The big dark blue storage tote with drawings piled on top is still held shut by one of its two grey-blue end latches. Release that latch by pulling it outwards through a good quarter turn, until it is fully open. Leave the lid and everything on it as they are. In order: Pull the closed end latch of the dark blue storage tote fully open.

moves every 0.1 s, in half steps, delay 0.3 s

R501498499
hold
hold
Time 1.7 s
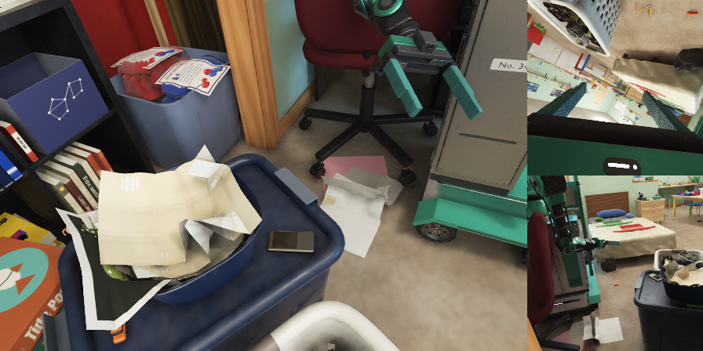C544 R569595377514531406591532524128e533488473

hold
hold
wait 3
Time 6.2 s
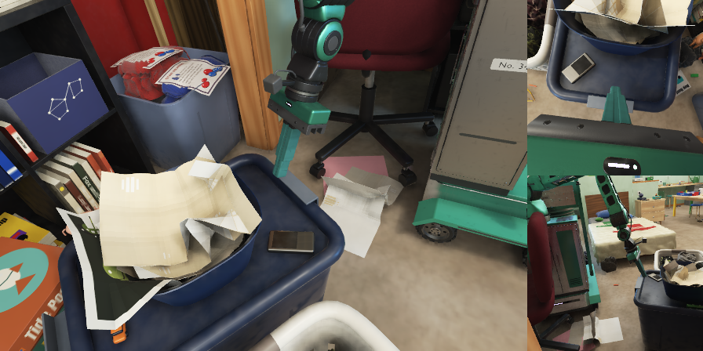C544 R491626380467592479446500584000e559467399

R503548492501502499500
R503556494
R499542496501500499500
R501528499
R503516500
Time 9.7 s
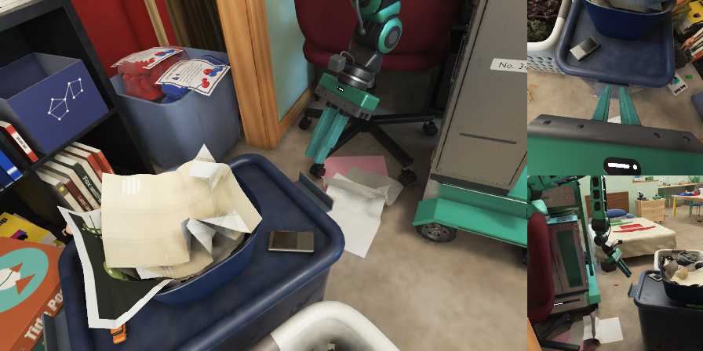C544 R511625392453583470446500584034e560469397

R503488500502500496540
R501498499501500499529
hold
hold
hold
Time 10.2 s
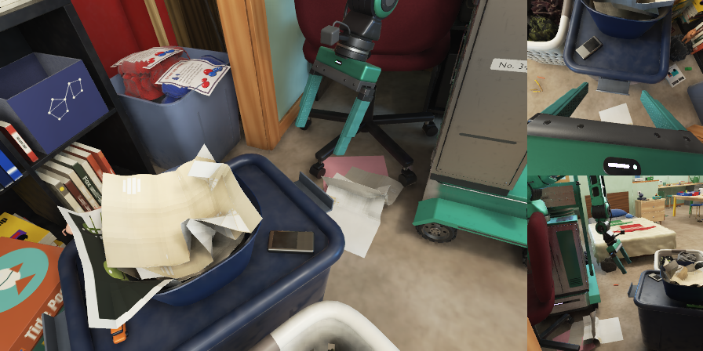C544 R513615394462589475446500584128e566452399

hold
hold
hold
hold
hold
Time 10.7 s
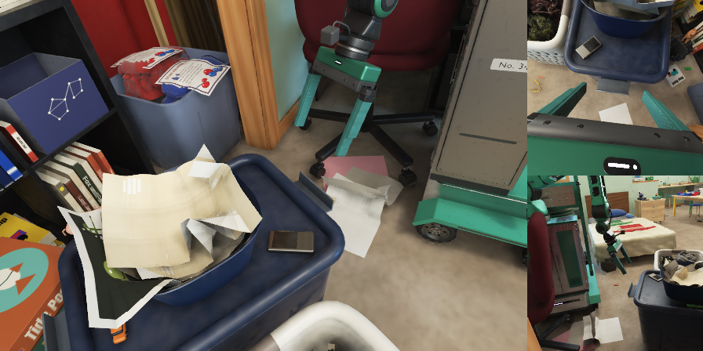C544 R513615393462589476446500584128e566452399

hold
hold
hold
hold
hold
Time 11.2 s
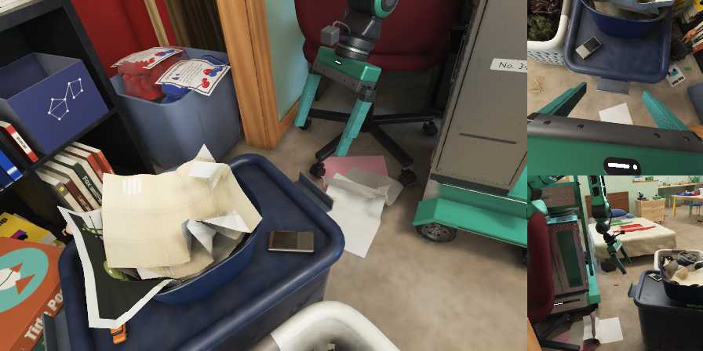C544 R513615393462589476446500584128e566452399

hold
hold
hold
hold
hold
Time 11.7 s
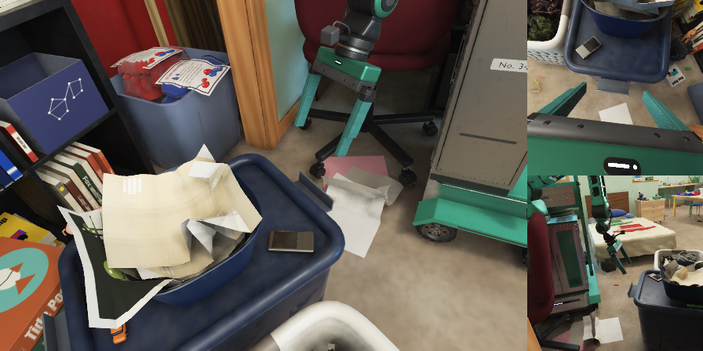C544 R513615393462589476446500584128e566452399

done
